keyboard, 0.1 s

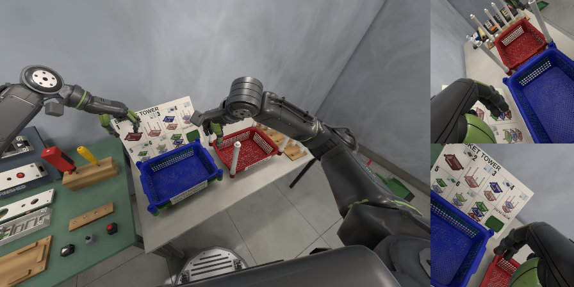R -5 345 351, 0 100 1, -50 -1 86, 45, tips 15 17 124, 23 77 125, 7 77 126, -10 40 66, -21 39 59. L -322 351 387, 0 100 -1, -86 0 -50, 46, tips 15 -16 125, 23 -77 126, 6 -77 125, -10 -40 66, -21 -39 60. Base. Head -10 47. Camera 693, 0 73 68, 100 0 0

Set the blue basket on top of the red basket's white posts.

B -5 6 0.2
